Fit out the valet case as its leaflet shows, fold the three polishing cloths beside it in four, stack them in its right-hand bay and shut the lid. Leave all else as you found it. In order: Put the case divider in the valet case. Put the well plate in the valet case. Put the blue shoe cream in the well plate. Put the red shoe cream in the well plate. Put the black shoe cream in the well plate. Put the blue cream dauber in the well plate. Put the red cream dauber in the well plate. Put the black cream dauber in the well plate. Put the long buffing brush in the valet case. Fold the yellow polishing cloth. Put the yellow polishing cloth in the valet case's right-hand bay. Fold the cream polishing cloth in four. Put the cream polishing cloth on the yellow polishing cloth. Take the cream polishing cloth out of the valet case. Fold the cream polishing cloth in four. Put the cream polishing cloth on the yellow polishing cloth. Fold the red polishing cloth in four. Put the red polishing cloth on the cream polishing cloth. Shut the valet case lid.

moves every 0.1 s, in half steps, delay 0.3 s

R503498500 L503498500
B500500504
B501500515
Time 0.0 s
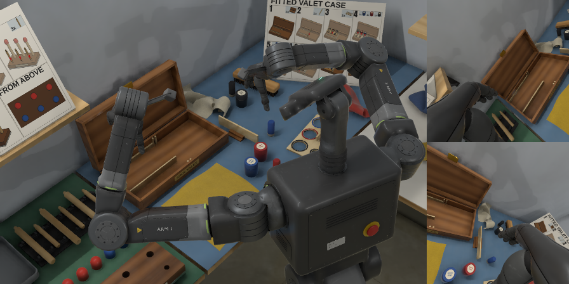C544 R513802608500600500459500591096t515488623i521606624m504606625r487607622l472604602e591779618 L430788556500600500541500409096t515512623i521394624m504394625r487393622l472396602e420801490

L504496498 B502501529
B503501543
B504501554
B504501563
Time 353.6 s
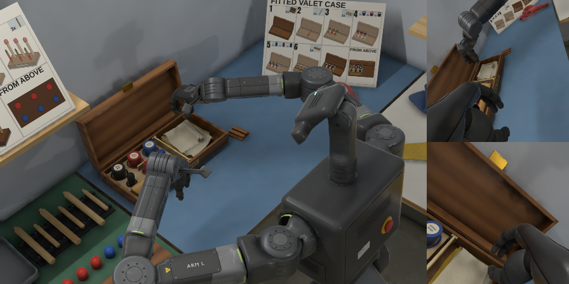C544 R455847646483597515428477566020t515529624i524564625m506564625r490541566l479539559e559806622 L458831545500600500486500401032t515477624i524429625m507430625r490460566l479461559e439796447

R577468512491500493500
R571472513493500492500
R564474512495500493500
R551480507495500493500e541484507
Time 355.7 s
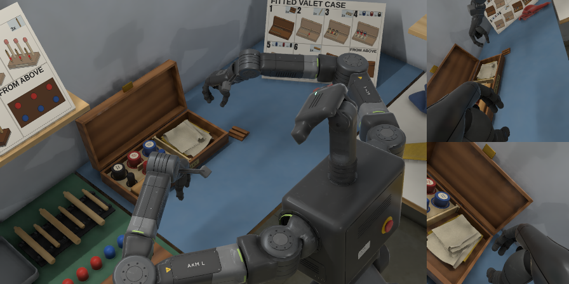C544 R482840649494600504415492552030t515525624i524569625m506569625r490541566l479539559e584801630 L458831546500600500486499401032t515477624i524429625m507430625r490460566l479461559e439796447

R492510491498478499500
R492510491500478500500
R492510491500478500500
R492510491501478498500
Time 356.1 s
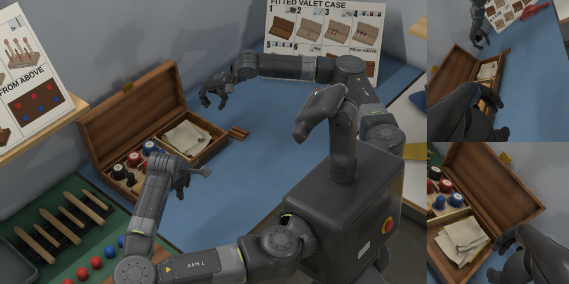C544 R479842647495600503408494538030t515525624i524569625m506569625r490541566l479539559e583803630 L458831546500600500486499401032t515477624i524429625m507430625r490460566l479461559e439796447

R492510491501478498500
R492510491498478499500e487502497
R492512491498480499500
R492510491500480500500
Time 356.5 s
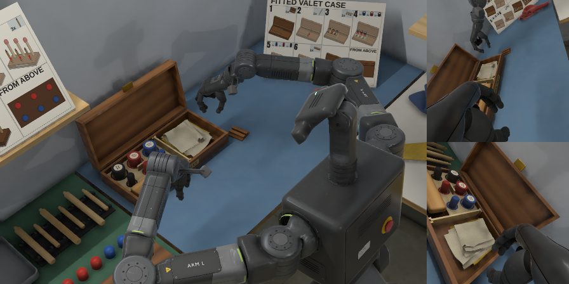C544 R477845645495600502403495523030t515525624i524569625m506569625r490541566l479539559e581805630 L458831546500600500486499401032t515477624i524429625m507430625r490460566l479461559e439796447

R492510491501478498500
R493510492500478497500
R492512491498478499500
R490510490500478500500
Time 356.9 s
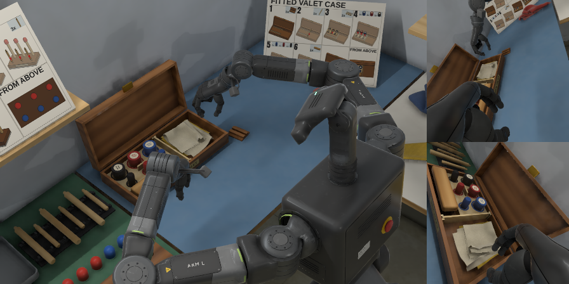C544 R475848644496600501400496507030t515525624i524569625m506569625r490541566l479539559e578806629 L458831546500600500486499401032t515477624i524429625m507430625r490460566l479461559e439796447

R492510491501478498500
R492510491500478497500
R492512491498480499500
R492510491500480500500
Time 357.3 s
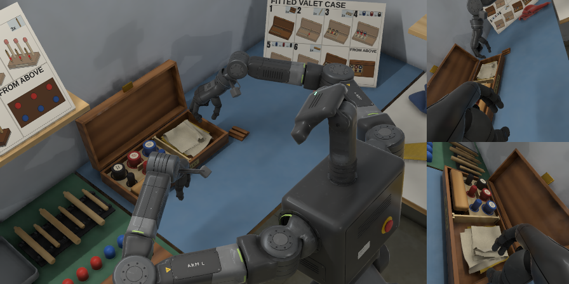C544 R473851642497600501400497491030t515525624i524569625m506569625r490541566l479539559e574808628 L458831546500600500486499401032t515477624i524429625m507430625r490460566l479461559e439796447

R493510492501478498500
R492510491501478498500
R492512491498478499500
R492512491498478499500
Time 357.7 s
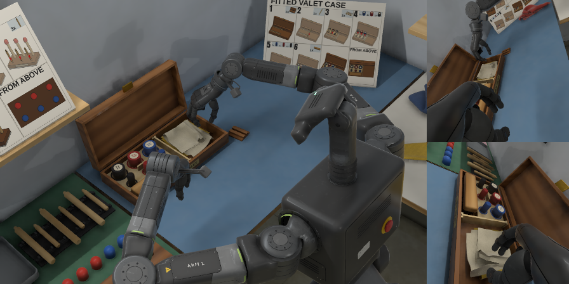C544 R471853640498600500403498476030t515525624i524569625m506569625r490541566l479539559e569810626 L458831546500600500486499401032t515477624i524429625m507430625r490460566l479461559e439796447

R492512491500478497500
R490516490501482498500
R490522490500486500500
R492530491
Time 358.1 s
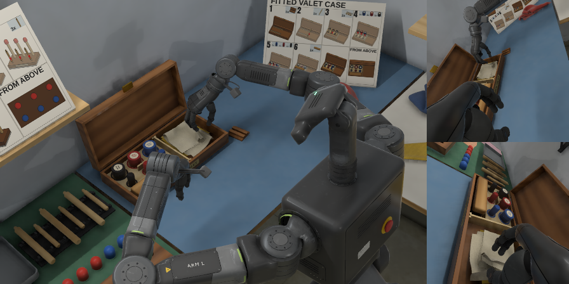C544 R469856639499600499408499461030t515525624i524569625m506569625r490541566l479539559e563812624 L458831546500600500486499401032t515477624i524429625m507430625r490460566l479461559e439796447

R495536493
R498534496
R501524498
R503510500
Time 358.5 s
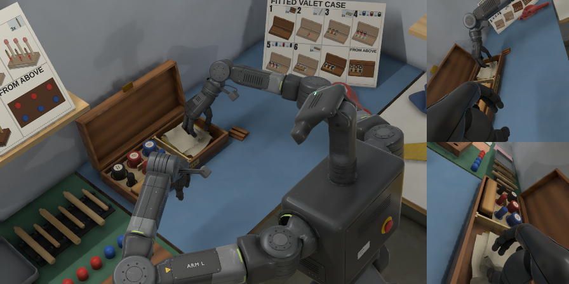C544 R467861637500600499413499451030t515525624i524569625m506569625r490541566l479539559e557814621 L458831546500600500486500401032t515477624i524429625m507430625r490460566l479461559e439796447

hold
R503498500
hold
hold
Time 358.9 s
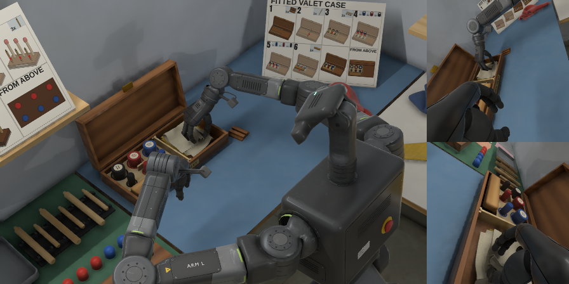C544 R466867636500600499413500451030t515525624i524569625m506569625r490541566l479539559e556817620 L458831546500600500486500401032t515477624i524429625m507430625r490460566l479461559e439796447

Rt500504500i500495500m500496500
hold
Rt500504500i500495500m500496500
Rt500503500i500495500m500496500
Rt500503500i500495500m500496500
Rt500503500i500495500m500496500
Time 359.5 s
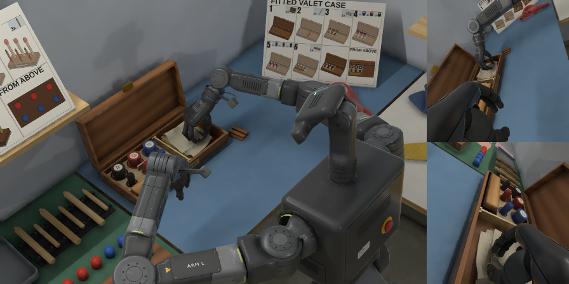C544 R466867636500600499413500451023t515528624i524565625m506566625r490541566l479539559e556817620 L458831546500600500486500401032t515477624i524429625m507430625r490460566l479461559e439796447

Rt500503500i500495500m500496500
Rt500503500i500495500m500496500
Rt500504500i500495500m500496500
Rt500504500i500494500m500495500
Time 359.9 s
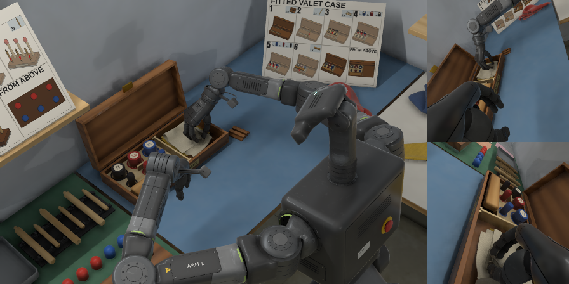C544 R466867636500600499413500451014t515531624i524559625m506561625r490541566l479539559e556817620 L458831546500600500486500401032t515477624i524429625m507430625r490460566l479461559e439796447

Rt500504500i500494500m500495500
Rt500504500i500494499m500495500
Rt500504500i499494498m500495500
Rt500506500m500495500
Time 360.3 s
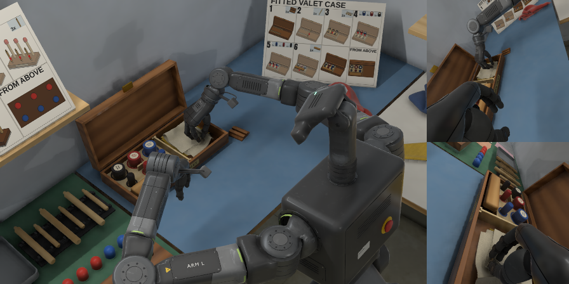C544 R466867636500600499413500451004t515536624i524553626m506556625r490541566l479539559e556817620 L458831546500600500486500401032t515477624i524429625m507430625r490460566l479461559e439796447

Rt500507499m500494499
Rt501507498m500496498
Rt502516494i497492497m499492495r500500498l500500498
Rt503524491i496489496m498489494r500500497
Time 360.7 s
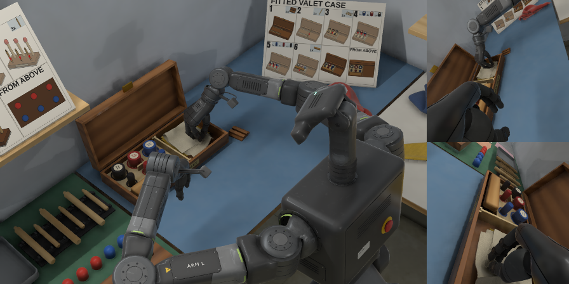C544 R466867636500600499413500451000t515536625i524550625m506552627r490541566l479539559e556817620 L458831546500600500486500401032t515477624i524429625m507430625r490460566l479461559e439796447

Rt503526490i496488495m498488493l501500497
Ri496488495r500500497
Rm502489494r500500497l501501498
Rt503519491l500500498
Rr500500497l500500498
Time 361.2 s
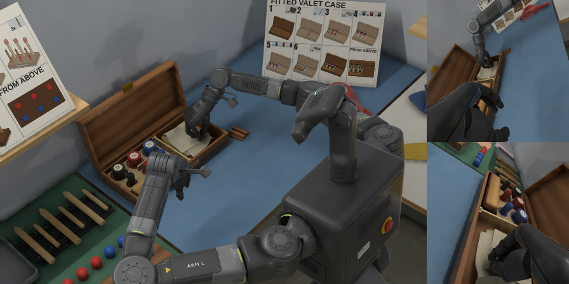C544 R466867636500600499413500451000t514542624i523546624m501550625r490540563l479539557e556817620 L458831546500600500486500401032t515477624i524429625m507430625r490460566l479461559e439796447

R503494500l500500498
R504490498r500501497l500501498
R506484499r500501497l500501498e502486504
R507484498
R510484497r500501498l500501499
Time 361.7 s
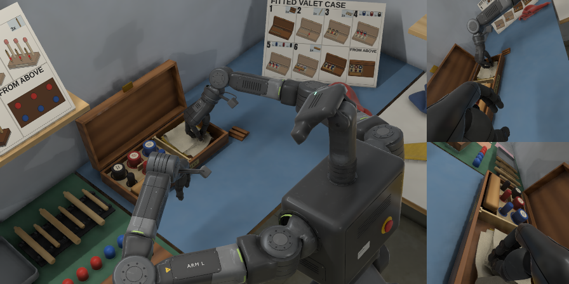C544 R466867636500600499413500451000t515542623i524547625m502550625r490540560l479540554e556817620 L458831546500600500486500401032t515477624i524429625m507430625r490460566l479461559e439796447

R514488496l500501499
R518490496r500501499
R522494494r500501499
R521498493
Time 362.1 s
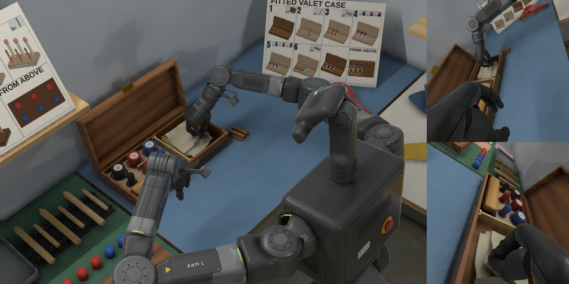C544 R467864636500600500413500452000t515542623i524547625m502550625r490541557l478541552e558815621 L458831546500600500486500401032t515477624i524429625m507430625r490460566l479461559e439796447

R517502495
R511508496
R508510499
R506510499
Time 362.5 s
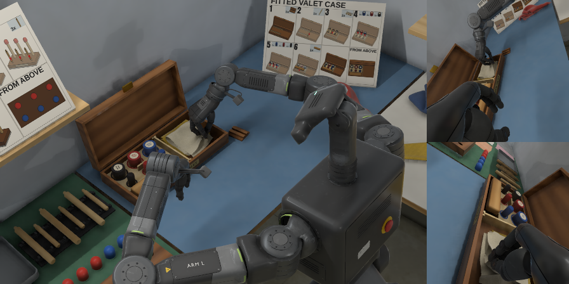C544 R471863635500600500413500451000t515542623i524547625m502550625r490543556l478542551e563815623 L458831546500600500486500401032t515477624i524429625m507430625r490460566l479461559e439796447

R504506498
hold
hold
Rt503519492
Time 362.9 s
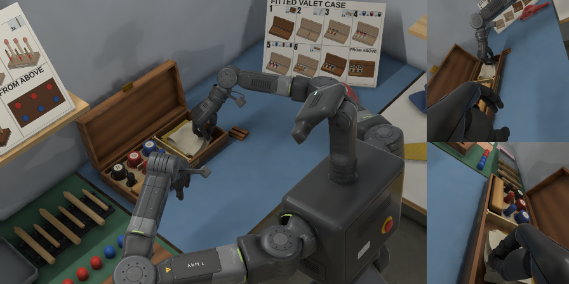C544 R472865635500600499413500452000t515542623i524547625m502550625r490543556l478542551e565816624 L458831546500600500486500401032t515477624i524429625m507430625r490460566l479461559e439796447

Rt502515494i498494497m503491495r500500501l500500501
Rt501503498i500503500m504500498r500499503
Rt500492501i500513501m503509500r500498508l501498504
Rt499489501i500513501m502511500r500498505l501497507
Rt498487502i500510501m501510500r500499503l501498506
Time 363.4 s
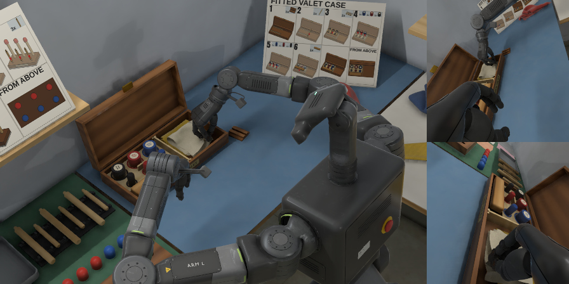C544 R472866635500600499413500452000t516542624i524547625m503551626r490542556l478542551e565817624 L458831546500600500486500401032t515477624i524429625m507430625r490460566l479461559e439796447

Rt499494500i500505500m501505500r500500502
Rm500501500r500501503l500500502
Rt500501500r500500502
Rm500499500r500500502
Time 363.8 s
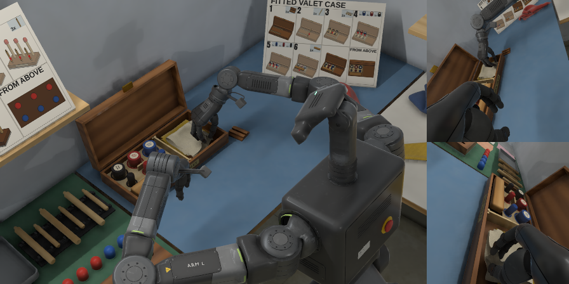C544 R472866635500600499413500451016t515531625i524561626m506563625r490540562l479539558e565817624 L458831546500600500486500401032t515477624i524429625m507430625r490460566l479461559e439796447

hold
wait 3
R503482500
R506464499
R516448505
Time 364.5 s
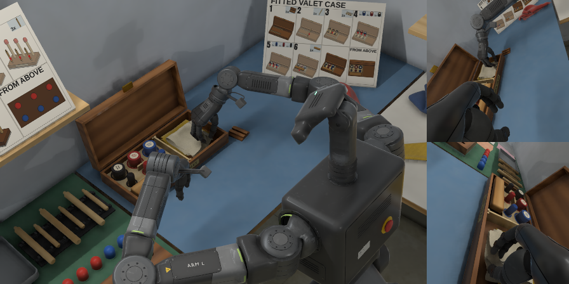C544 R472866634500600499413500451016t515531625i524562625m506563625r490541566l479539559e565817624 L458831546500600500486500401032t515477624i524429625m507430625r490460566l479461559e439796447

R534442512
R557440522
R575440528e564474522
R586448530500502500500e575474521
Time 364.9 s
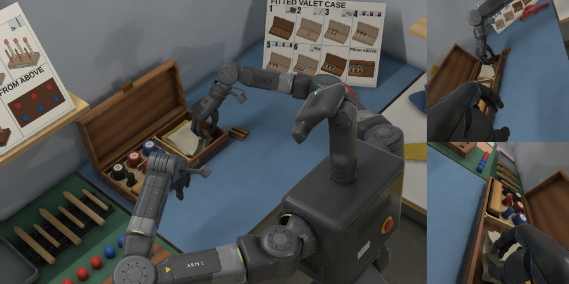C544 R474860635500600500413500451016t515531625i524562625m506563625r490541566l479539559e566814625 L458831546500600500486500401032t515477624i524429625m507430625r490460566l479461559e439796447

R587454528500506500500
R589466526501518498500
R588478524501528498500
R592488522501536498500
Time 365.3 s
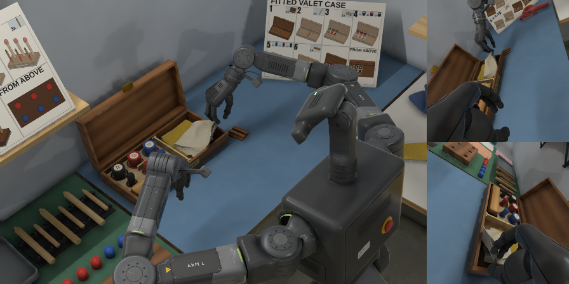C544 R487848640499600500412500452016t515531625i524562625m506562625r490541566l479539559e579809629 L458831546500600500486500401032t515477624i524429625m507430625r490460566l479461559e439796447

R594492520501538498500
R594492520503538500500
R591492520503538500500
R591492520503540500500
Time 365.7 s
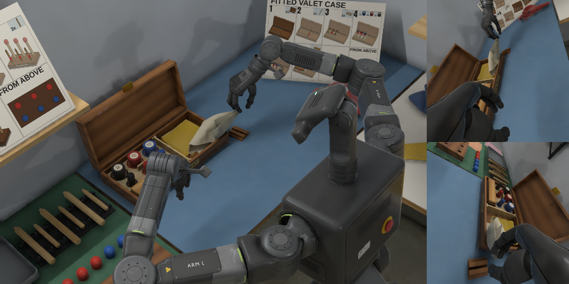C544 R506843646500600501405501469016t515531625i524562625m506562625r490541566l479539559e600807630 L458831546500600500486500401032t515477624i524429625m507430625r490460566l479461559e439796447

R592494519503540500500
R594494520503540500500
R591492520501538498500
R591490520501538498500
